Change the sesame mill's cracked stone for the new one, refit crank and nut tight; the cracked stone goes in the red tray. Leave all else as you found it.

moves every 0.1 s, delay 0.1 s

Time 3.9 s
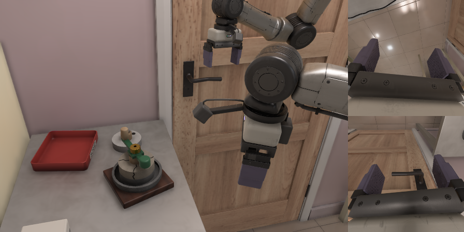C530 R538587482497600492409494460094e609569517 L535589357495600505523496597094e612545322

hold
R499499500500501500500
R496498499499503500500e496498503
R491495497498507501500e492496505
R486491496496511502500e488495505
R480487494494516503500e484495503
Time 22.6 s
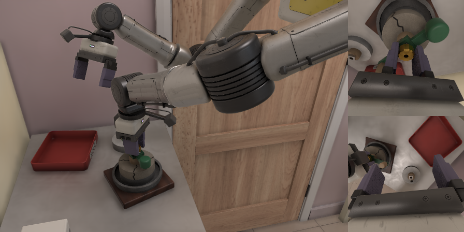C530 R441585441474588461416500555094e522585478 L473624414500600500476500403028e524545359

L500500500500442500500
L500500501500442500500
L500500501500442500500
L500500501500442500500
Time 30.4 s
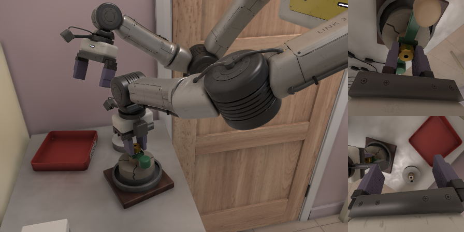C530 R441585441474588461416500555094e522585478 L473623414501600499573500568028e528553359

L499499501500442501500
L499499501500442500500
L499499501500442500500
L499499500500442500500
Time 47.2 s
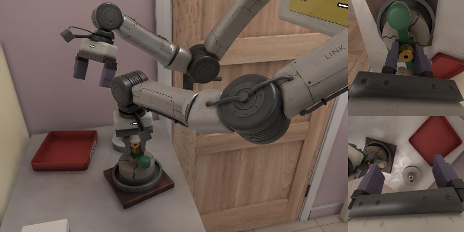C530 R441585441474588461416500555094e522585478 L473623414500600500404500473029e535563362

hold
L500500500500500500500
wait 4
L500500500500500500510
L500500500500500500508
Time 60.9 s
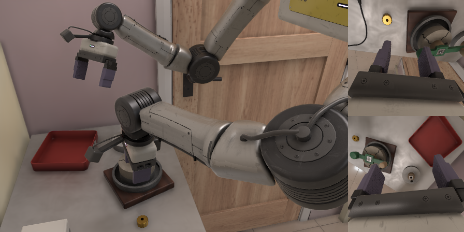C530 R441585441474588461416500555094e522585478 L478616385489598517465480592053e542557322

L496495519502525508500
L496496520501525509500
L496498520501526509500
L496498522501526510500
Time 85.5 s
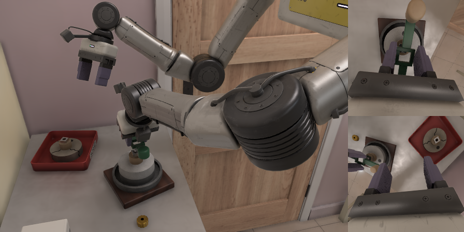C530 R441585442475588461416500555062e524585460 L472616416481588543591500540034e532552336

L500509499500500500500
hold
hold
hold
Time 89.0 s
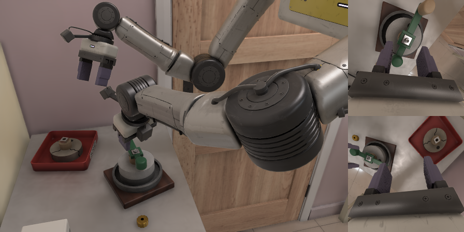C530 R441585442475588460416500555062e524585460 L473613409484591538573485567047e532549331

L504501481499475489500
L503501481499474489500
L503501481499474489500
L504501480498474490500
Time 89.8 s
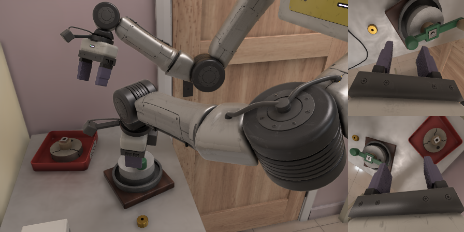C530 R441585442475588460416500555062e524585460 L476614393490596525503475597047e536551324

L503506483497474492500
L503508484497473493500
L503510484497473493500
L503511485497473494500
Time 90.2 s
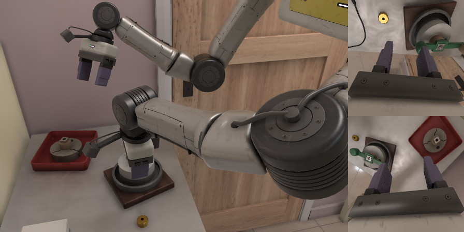C530 R441585442475588460416500555062e524585460 L478616386492598518464481591047e538552322

L503513487497474494500
L503516488496474495500
L502520490496473495500e502507506
L502523491496473496500
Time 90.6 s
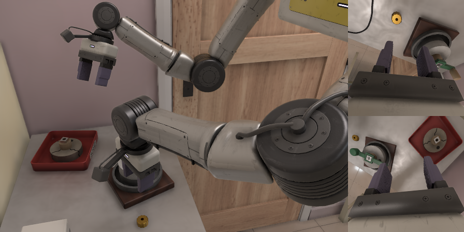C530 R441585442475588460416500555062e524585460 L479621380495599511431489572047e540555322

L501528493496473496500
L501531496496474497500
L501531499496478498500
L500526499496482498500
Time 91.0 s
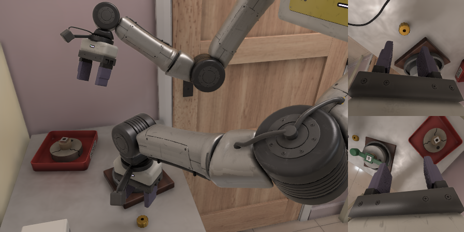C530 R441585442475588461416500555062e524585460 L480633377498600504409497541047e541560328

L500519499497487499500
L500511500499492500500
L500505500
L500502499500499500500
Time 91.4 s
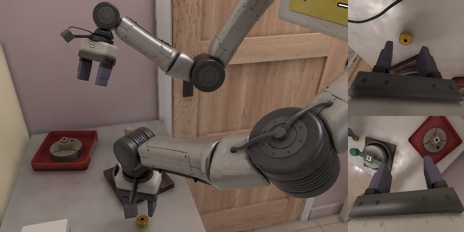C530 R441585442475588461416500555062e524585460 L480641377500600500402500522047e542564333

hold
L500500500
L500500500500500500494
L500505500
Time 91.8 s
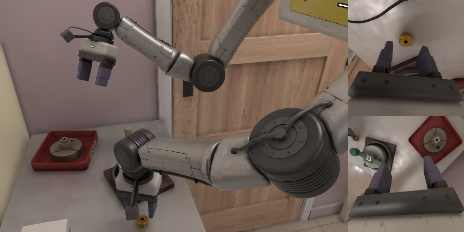C530 R441585442475588460416500555062e524585460 L480642377500600500402500521047e542564334

L500511500
L501519501
L500524501
L501522500
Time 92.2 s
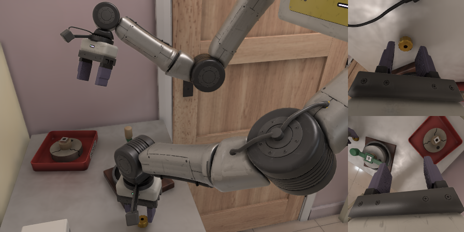C530 R441585442475588461416500555062e524585460 L480647377500600500402500521041e542566336

L500515500
L500507499
L500503500
hold
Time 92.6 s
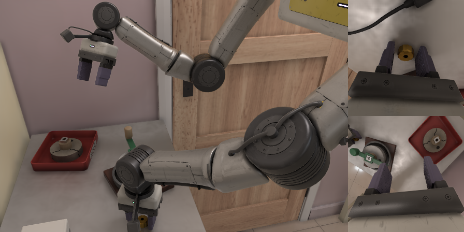C530 R441585442475588461416500555062e524585460 L480653377500600500402500521041e542568341

L500500500500500500482
hold
hold
hold
hold
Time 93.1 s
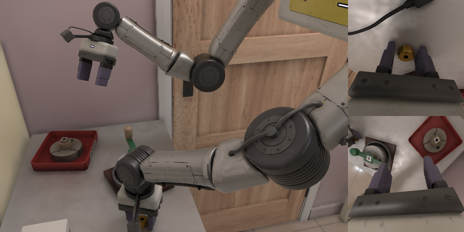C530 R441585442475588460416500555062e524585460 L480653377500600500402500521036e542568341

hold
hold
L500500500500500500493
L500500500500500500504
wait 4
L500495500
L500487500
L500476500500498500500
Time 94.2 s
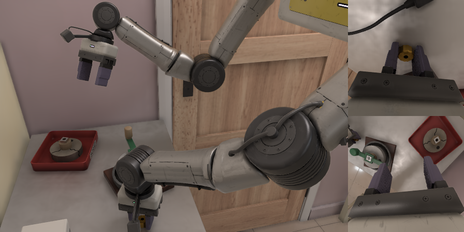C530 R441585442475588461416500555062e524585460 L480652377500600500402500521028e542568340

L499466500500496500500
L499456500500493500500
L499451500500491499500
L499449503500489499500
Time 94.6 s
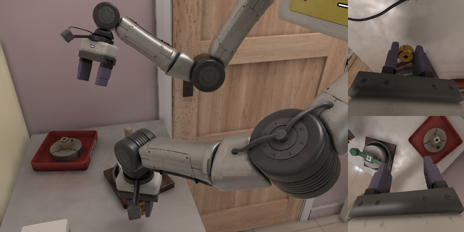C530 R441585442475588460416500555062e524585460 L480639377499600500401499515028e542564332

L498451510500488499500
L496458522500487500500
L494467534500487500500
L493480544500487500500
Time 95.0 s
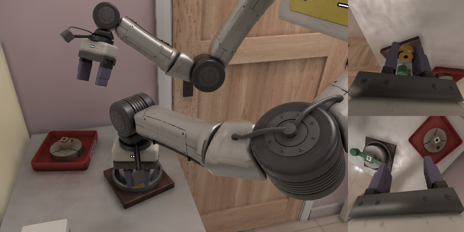C530 R441585442475588460416500555062e524585460 L479619381500600500400500498028e540558328

L492491549500488500500
L491498551500488500500
L491501550500489500500
L493507542500491500500
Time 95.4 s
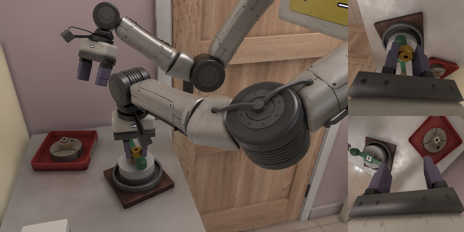C530 R441585442475588461416500555062e524585460 L476614400500600500402500480028e533558343

L495513533500493500500
L498515518
L499513507
L499508500
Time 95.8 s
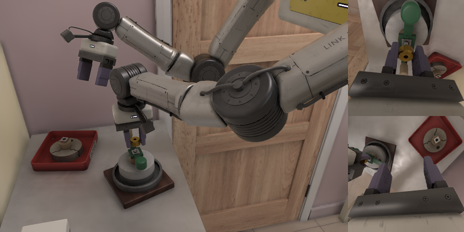C530 R441585442475588461416500555062e524585460 L473618414501600500404501470028e531558359

hold
hold
hold
L500502499500499500500
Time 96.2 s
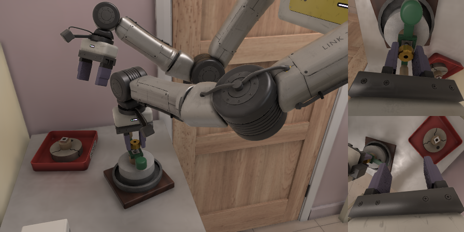C530 R441585442475588460416500555062e524585460 L473620414500600500404500471028e532558360

L500504499
L500505500
L500504500
L500504500
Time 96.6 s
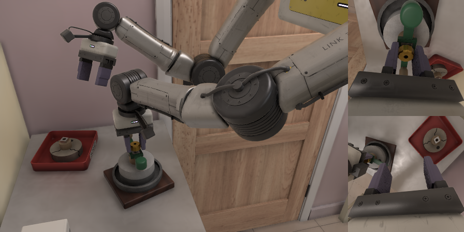C530 R441585442475588460416500555062e524585460 L473622414501600500405500470029e532559360

L500503500500503501500
L500502500500517500500
L500502500500535500500
L500502500500548501500
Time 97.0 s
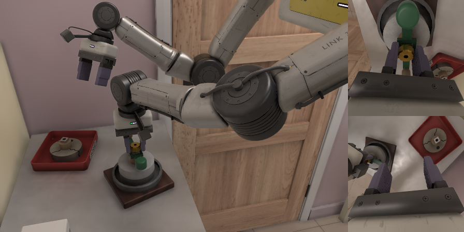C530 R441585442475588460416500555062e524585460 L473622414500600500401500485028e532559360

L500502500500555500500
L500502500500558500500
L500503500500559500500
L500503500500558500500
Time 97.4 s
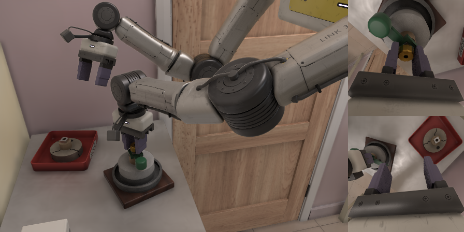C530 R441585442475588460416500555062e524585460 L473622414500600500419500558028e530555359

L500503500500559500500
L500503500500559500500
L500503500500559500500
L500503500500558500500
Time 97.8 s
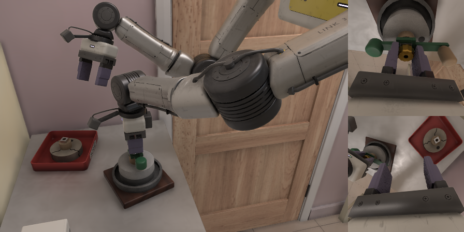C530 R441585442475588460416500555062e524585460 L473622414500600500487500599028e527552358

L500503500500558500500
L500503500500559500500
L500503500500559500500
L500503500500559500500
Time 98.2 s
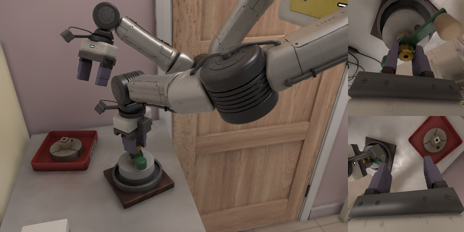C530 R441585442475588460416500555062e524585460 L473623414500600500564500577028e526549358

L500503500500559500500
L500503500500559500500
L500503500500558500500
L500503500499558500500
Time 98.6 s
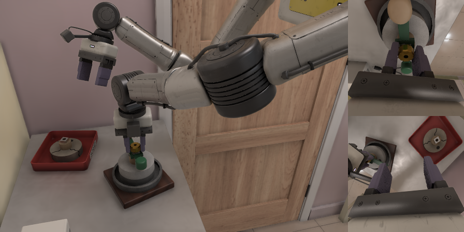C530 R441585442475588460416500555062e524585460 L473623414500600500600500505028e524546358

L500503500499559500500
L500503500500559500500
L500503500500558500500
L500503500499558500500
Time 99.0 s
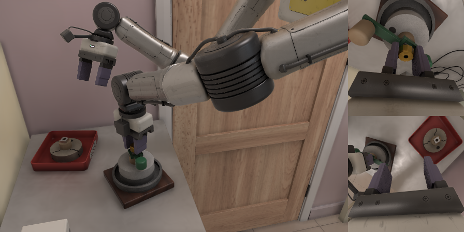C530 R441585442475588460416500555062e524585460 L473623414500600500571500430028e523544358

L500503500500559500500
L500503500500559500500
L500503500499558500500
L500503500500554500500
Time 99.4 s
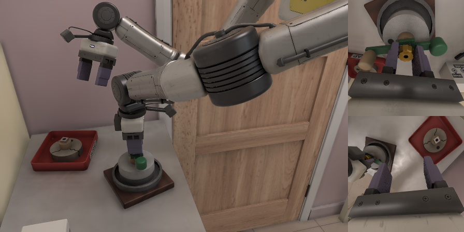C530 R441585442475588460416500555062e524585460 L473623414500600500497500400028e522542359

L500503500500546500500
L500503500499528500500
L500503500500512500500
hold
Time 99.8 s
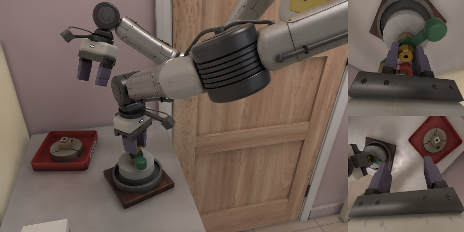C530 R441585442475588460416500555062e524585460 L473623414500600500447500415028e522541359

hold
L500500500
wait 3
L500500500500500500510
L500500500500500500508
hold
hold
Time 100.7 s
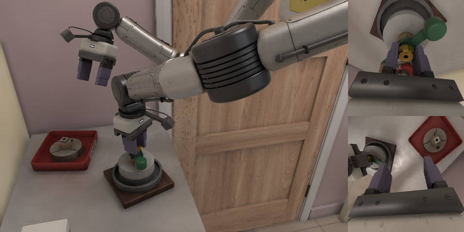C530 R441585442475588460416500555062e524585460 L473623414500600500446500416028e522541359

hold
hold
L500500500500499500500
L500501500500486500500
L500502500500468500500
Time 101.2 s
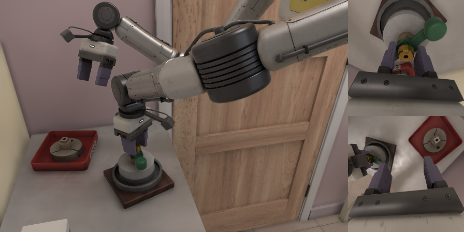C530 R441585442475588460416500555062e524585460 L473623414500600500447500415036e522541359

L500502500500454500500
L500501500500447500500
L500501500500444500500
L500501500500442500500
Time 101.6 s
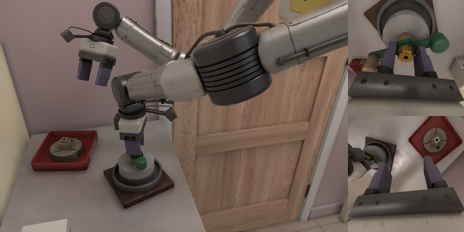C530 R441585442475588460416500555062e524585460 L473623414500600500501500400036e522542359

L500500500500442500500
L500500500500442500500
L500500500499442500500
L500500500500442500500
